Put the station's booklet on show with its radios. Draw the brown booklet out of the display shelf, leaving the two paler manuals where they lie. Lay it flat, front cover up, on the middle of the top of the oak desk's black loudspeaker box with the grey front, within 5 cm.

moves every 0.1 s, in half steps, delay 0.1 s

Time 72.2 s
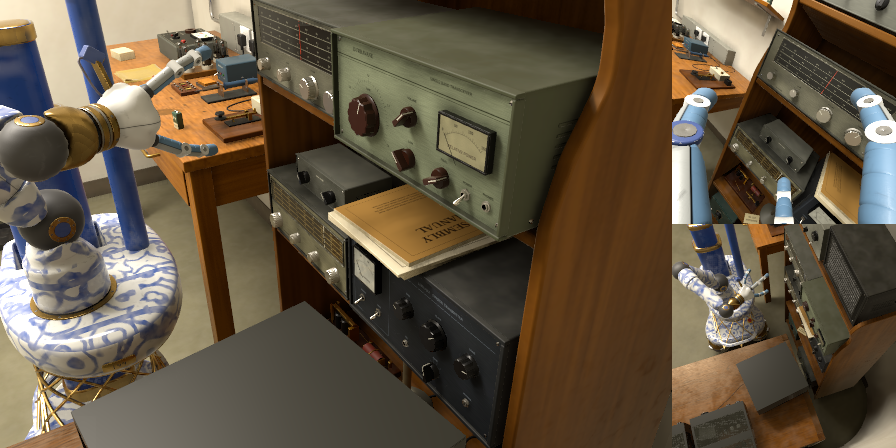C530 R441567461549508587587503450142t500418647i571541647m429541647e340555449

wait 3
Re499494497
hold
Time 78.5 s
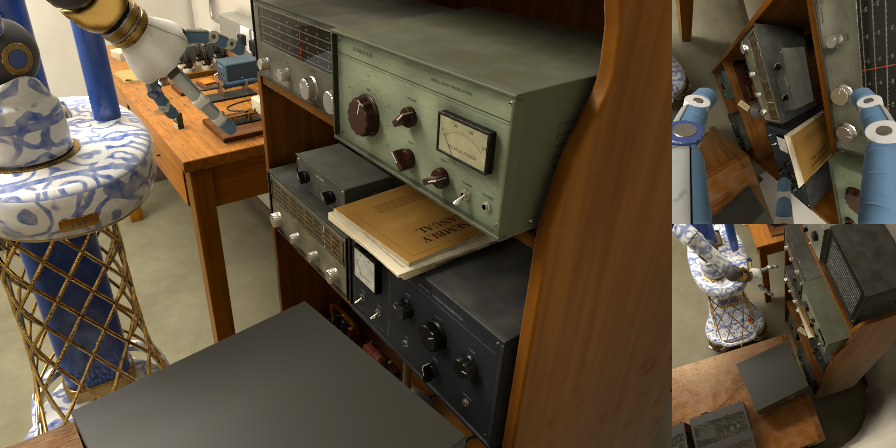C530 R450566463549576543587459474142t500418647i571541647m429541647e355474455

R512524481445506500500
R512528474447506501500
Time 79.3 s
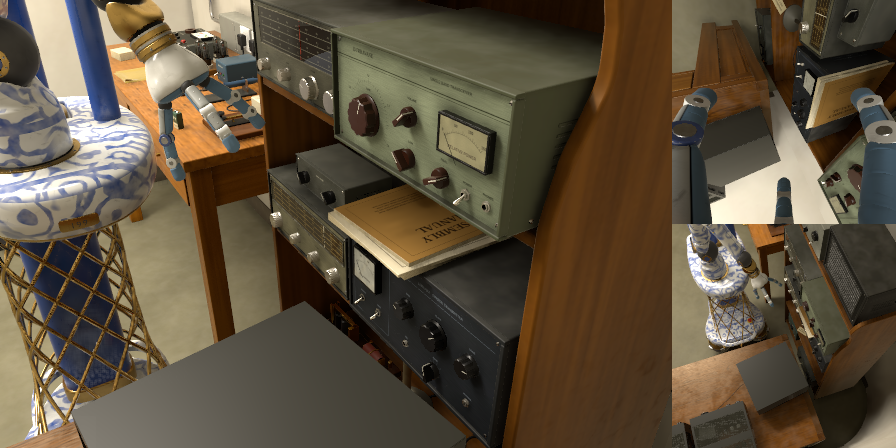C530 R455579448550584480586449500142t500418647i571541647m429541647e369469480

R506518483
R507522481498504496500
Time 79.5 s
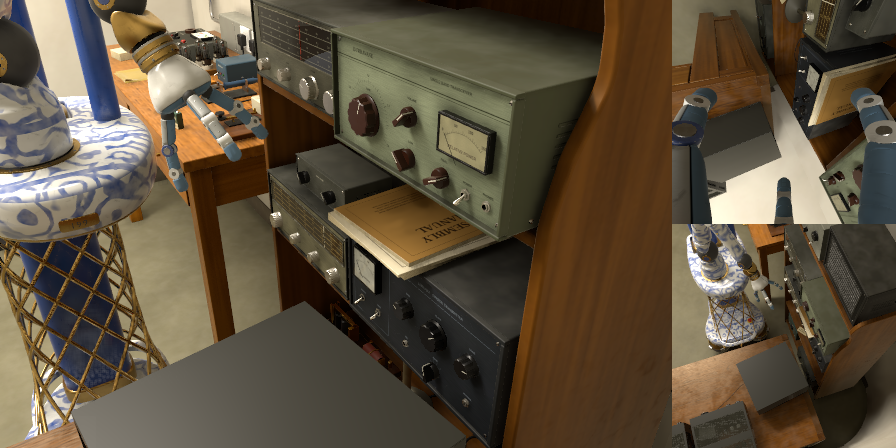C530 R456582446552583477585447501142t500418647i571541647m429541647e374469481

R511530476502504494500e552508500
R513536473505504492500
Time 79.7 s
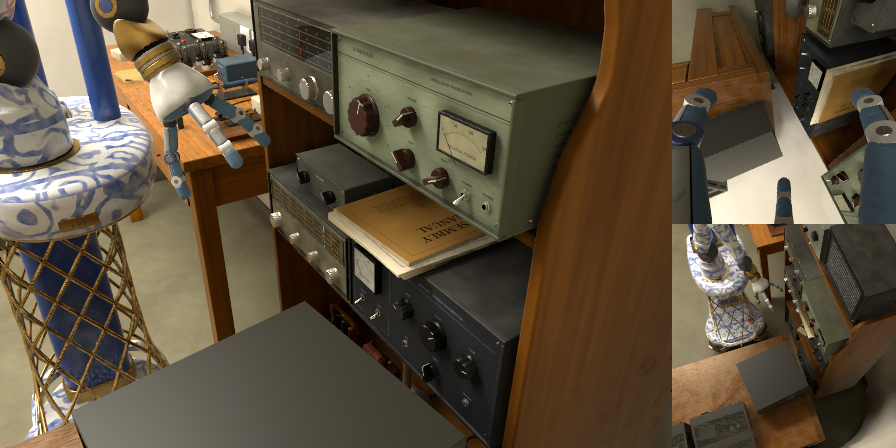C530 R457584444552582476584446500142t500418647i571541647m429541647e378470481

R521542471516504489500
R531548467528506487500
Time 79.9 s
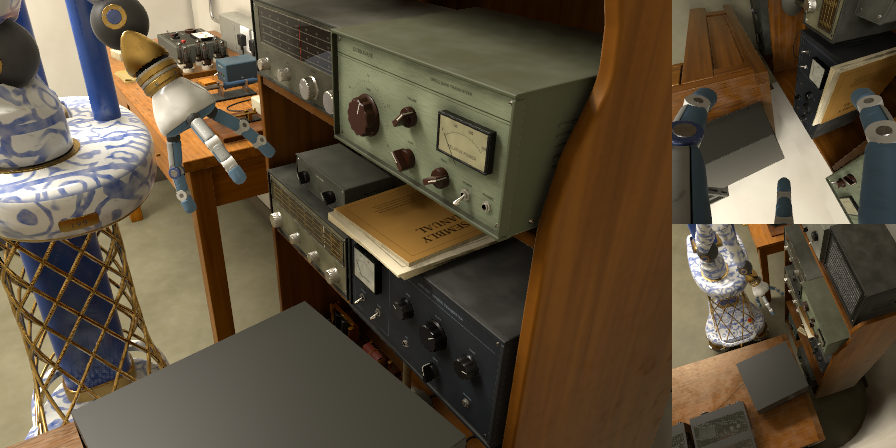C530 R459589441555581478582443497142t500418647i571541647m429541647e384471481

R536552466540506485500
R540548471547502485500e571544422
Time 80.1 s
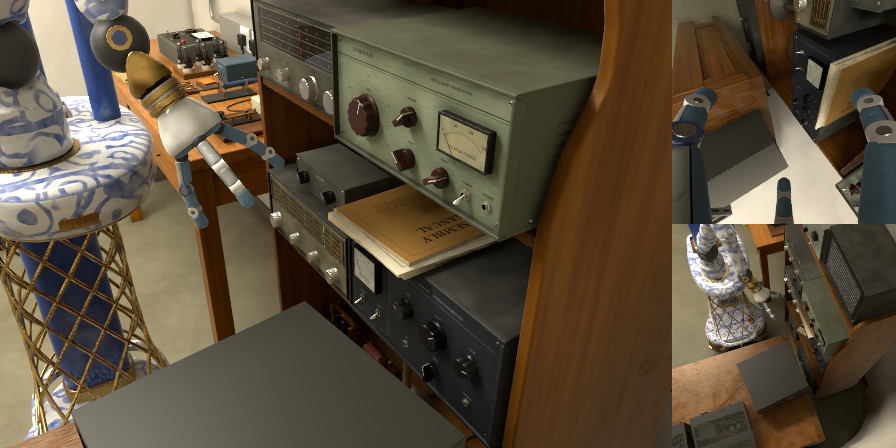C530 R463594438558580487580441488142t500418647i571541647m429541647e392473476

R539538473553500489500e563550417
R539534473558496492500e559560412
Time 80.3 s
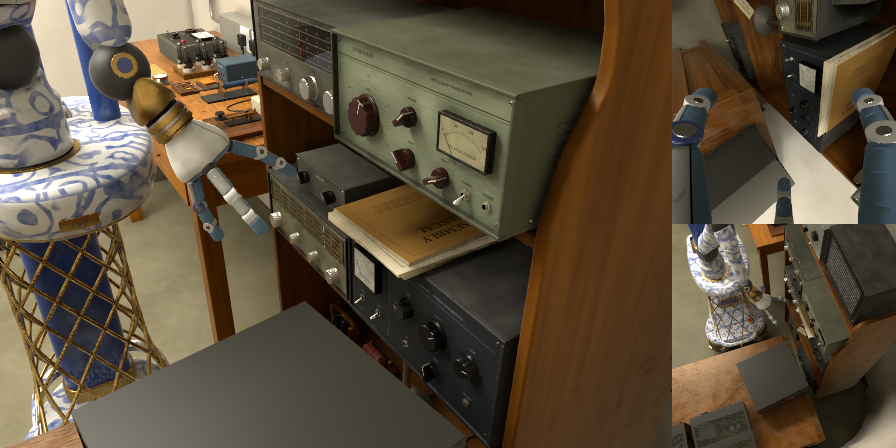C530 R467599436561579501577441477142t500418647i571541647m429541647e400478468

R536528471558492492500
R528522471555488495500
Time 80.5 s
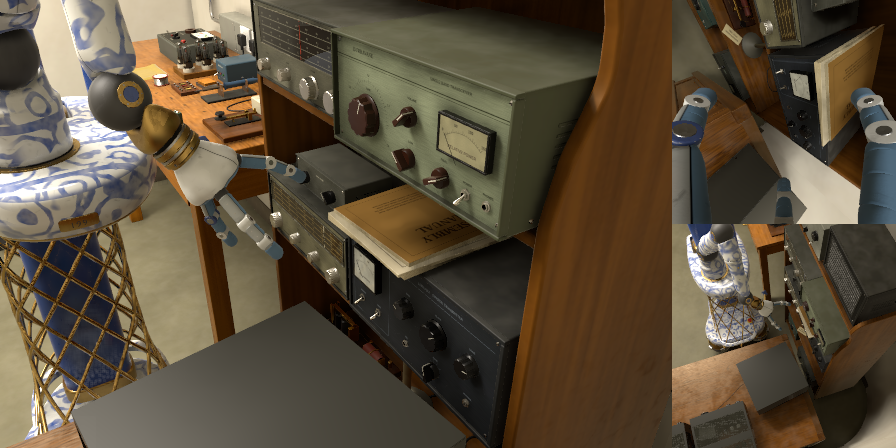C530 R471603434563576519576446465142t500418647i571541647m429541647e406484459

R517514473547486497500
R511510476537488498500
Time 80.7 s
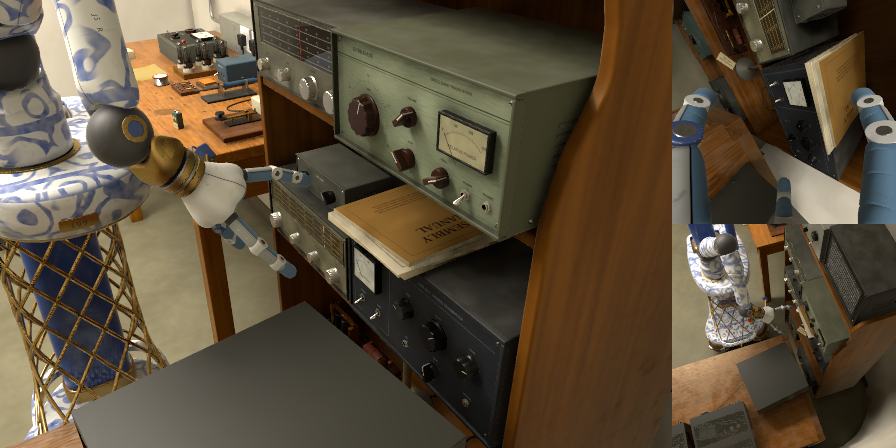C530 R473605431562570537578453459142t500418647i571541647m429541647e411492449

R506506483527490498500
R505502489517494499500
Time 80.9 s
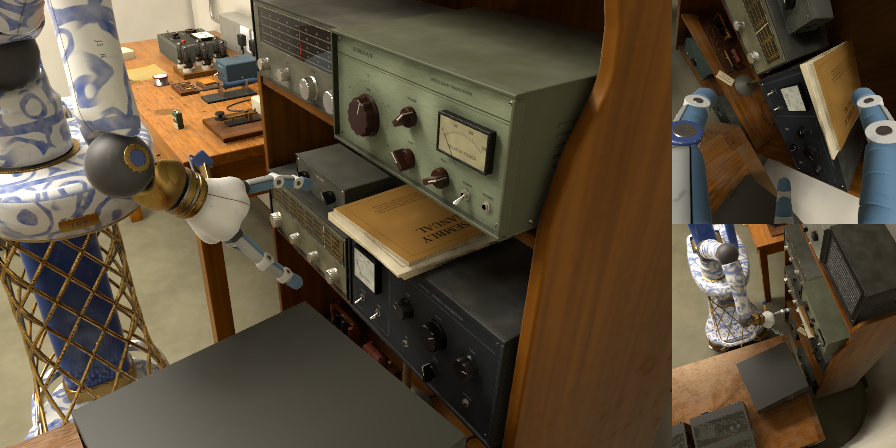C530 R474606429560564548580458457142t500418647i571541647m429541647e414498443

R502500494
hold
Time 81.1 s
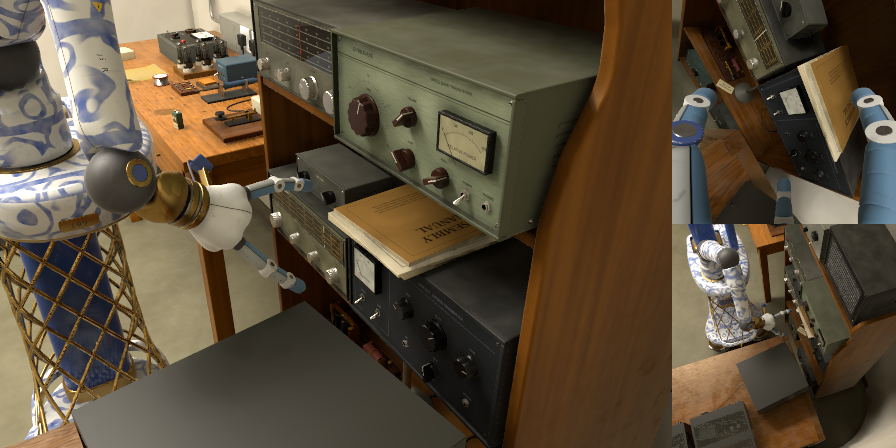C530 R474606429559562552581461456142t500418647i571541647m429541647e415502439

R500500500500500500500
hold
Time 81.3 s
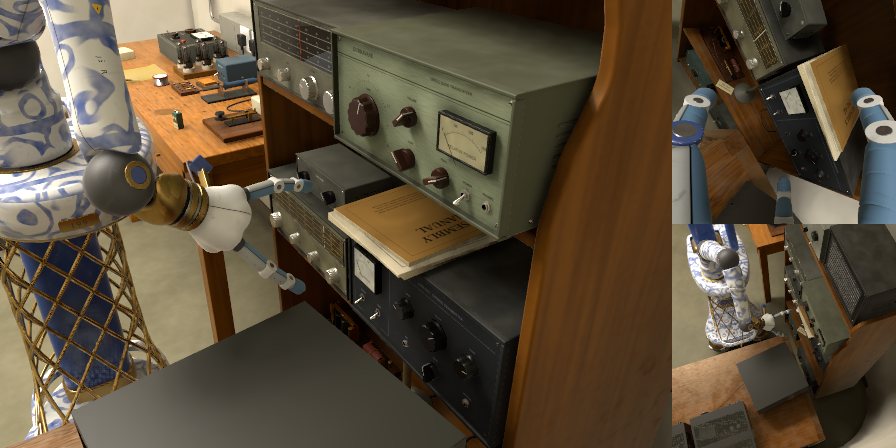C530 R474606428559562552581461456142t500418647i571541647m429541647e415502439

hold
R509500497
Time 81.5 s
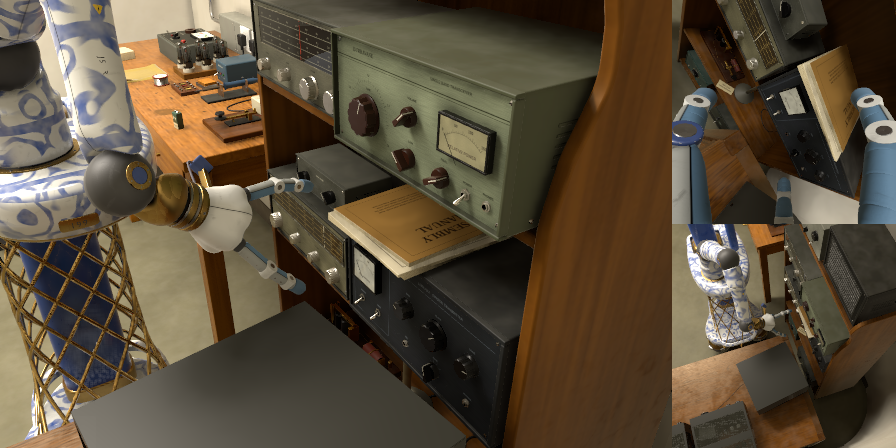C530 R474606428559562553581461456142t500418647i571541647m429541647e415502439

R520502491499502502500
R541506484496506507500
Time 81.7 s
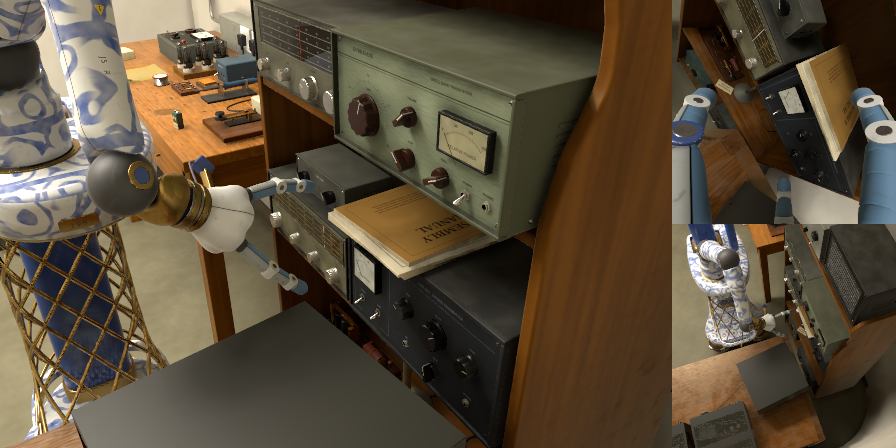C530 R476606428559562552581461456142t500418647i571541647m429541647e415503439

R565512477492510509500
R583516470491512511500
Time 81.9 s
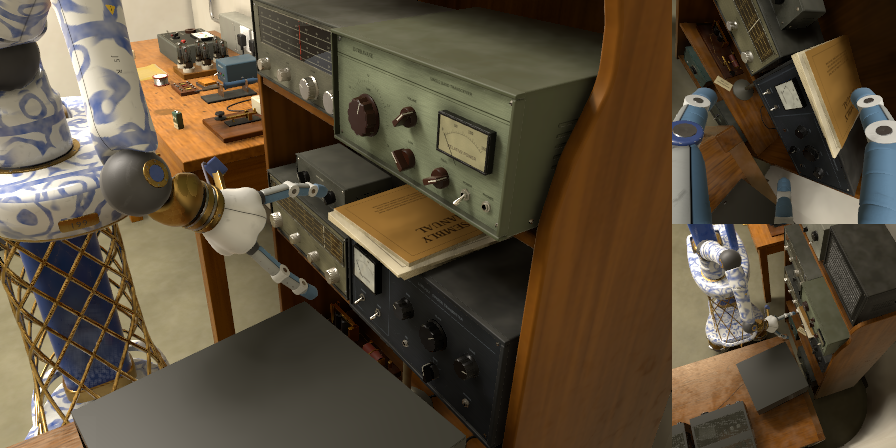C530 R481607426558565550581463455142t500418647i571541647m429541647e417504439

R591516466490512512500
R596516465490514512500
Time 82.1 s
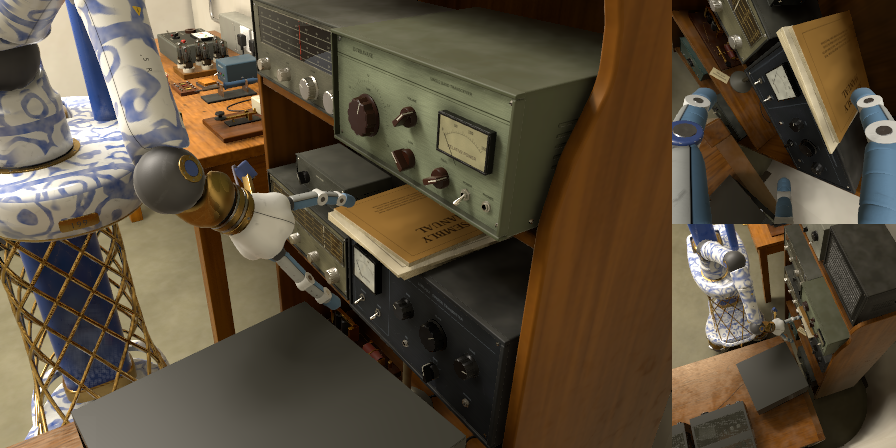C530 R490609422557569545581465453142t500418647i571541647m429541647e421507441

R597516467490514512500
R587516475491512511500
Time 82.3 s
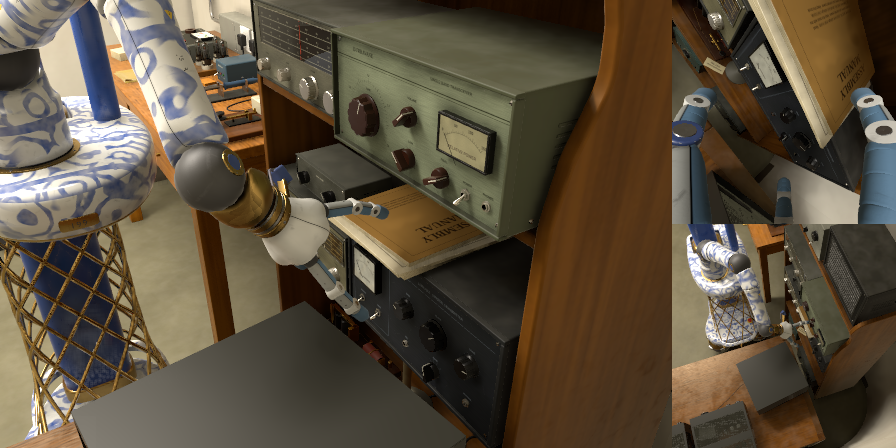C530 R500611419555573540580467450142t500418647i571541647m429541647e426512442

R577516483490512508500
R565518492492510505500
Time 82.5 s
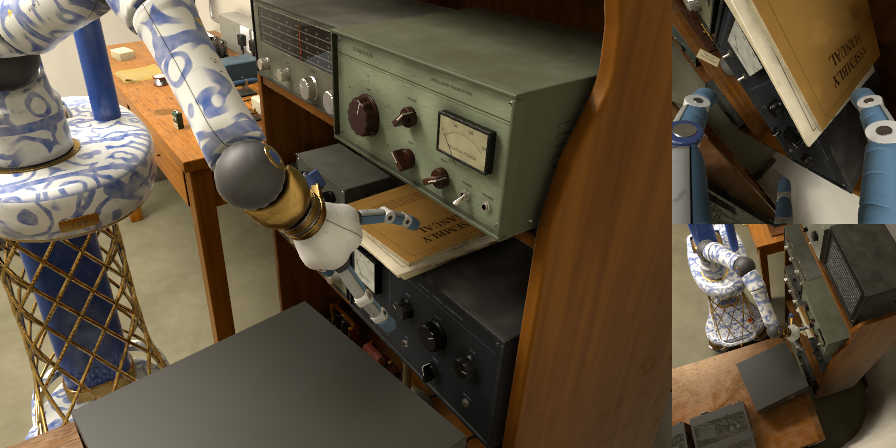C530 R509613416553577536580469448142t500418647i571541647m429541647e430518444

R555516500495508504500
R546516506495504504500
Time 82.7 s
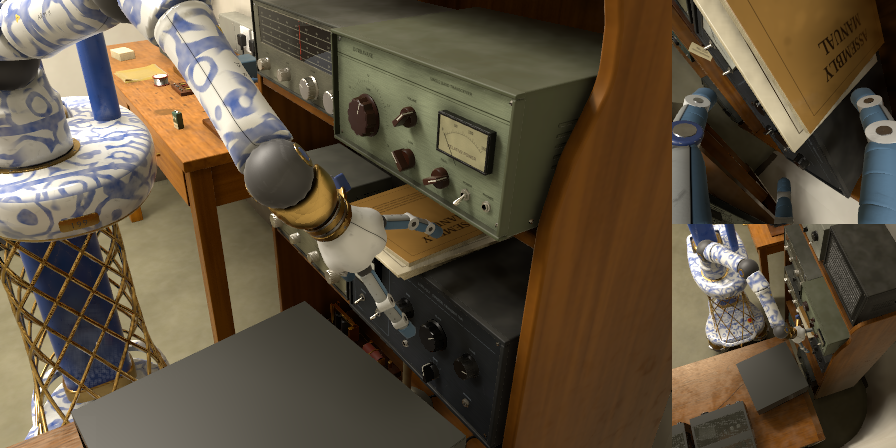C530 R515615415552579533579470447142t500418647i571541647m429541647e433523445

R541514507496504502500
R532510506499504502500
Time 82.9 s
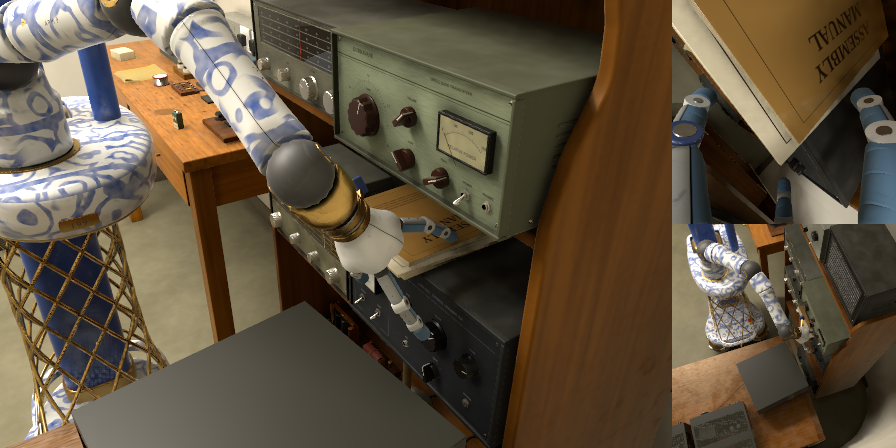C530 R520617416551580531579470446142t500418647i571541647m429541647e436528446

R519508503
R511504502
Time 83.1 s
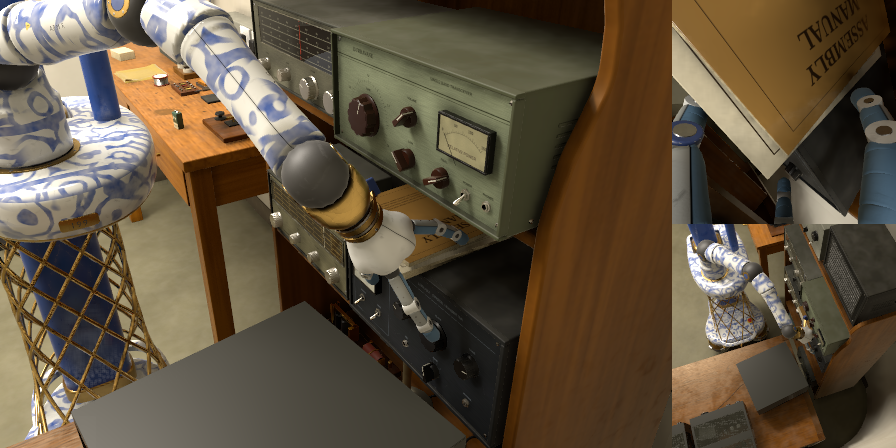C530 R523618417551581530578471445142t500418647i571541647m429541647e437531447

R504502500498500499500
hold
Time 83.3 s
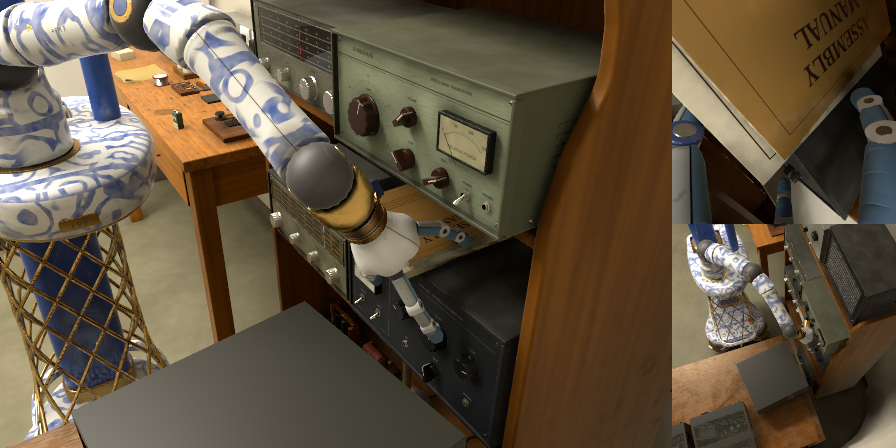C530 R524618417551581530578471445142t500418647i571541647m429541647e438532447

hold
R497506498500502500500
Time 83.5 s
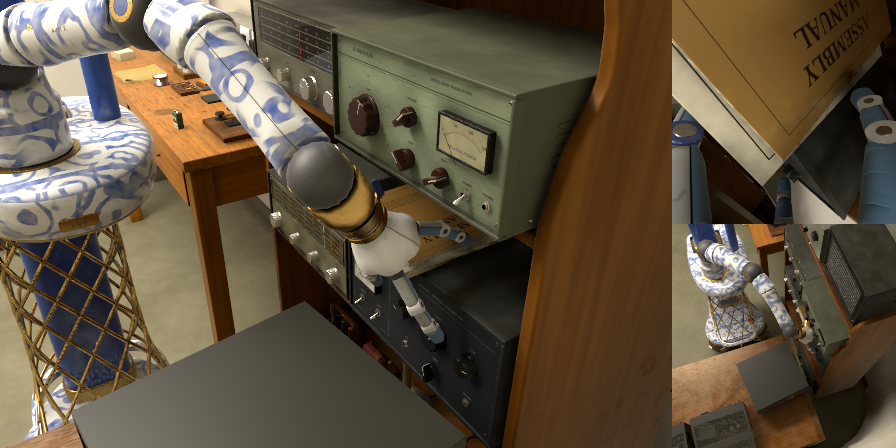C530 R524618417551581530578470445142t500418647i571541647m429541647e438532447

R494512498
R490510501
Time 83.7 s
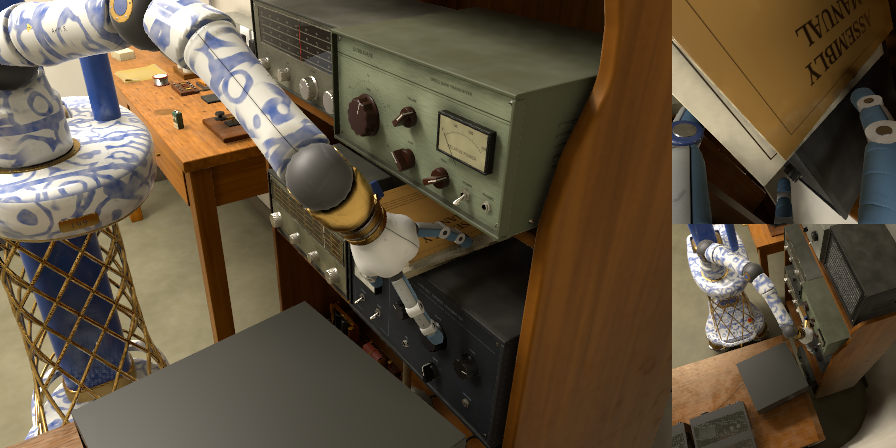C530 R524619416551581529578470445142t500418647i571541647m429541647e438532447

R488504504499500502500
R482498503
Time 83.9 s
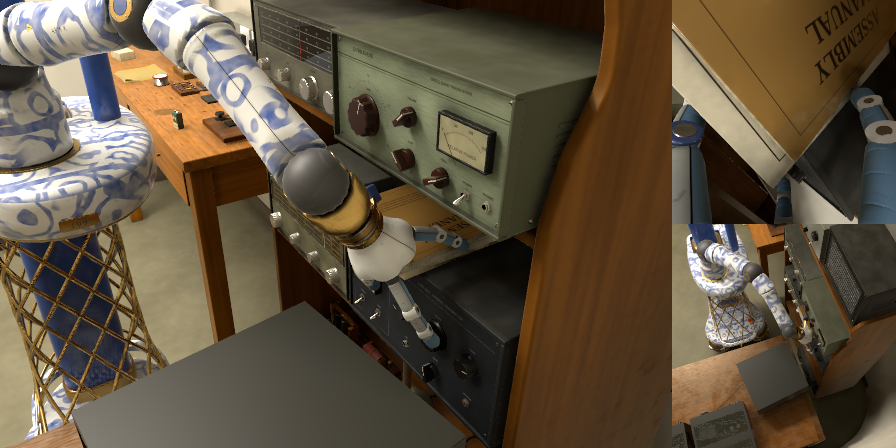C530 R523620417551581529578470445142t500418647i571541647m429541647e438532447

R475500503
R467500503
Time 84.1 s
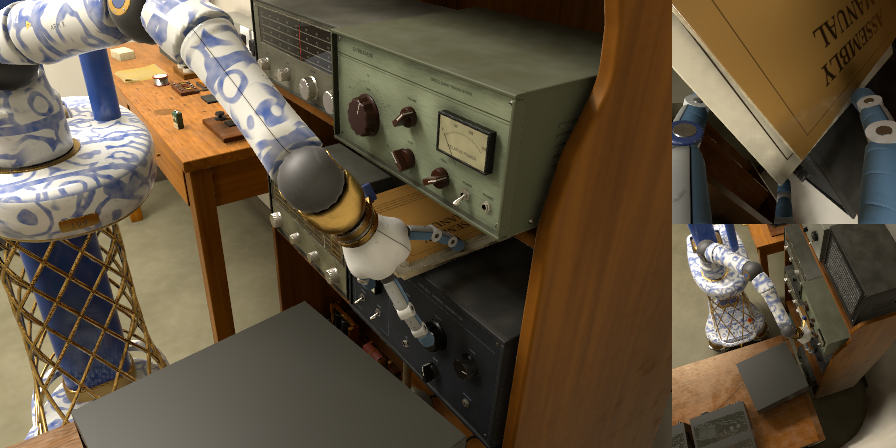C530 R521620417551581529578470445142t500418647i571541647m429541647e437530448

R463500505
R462498504
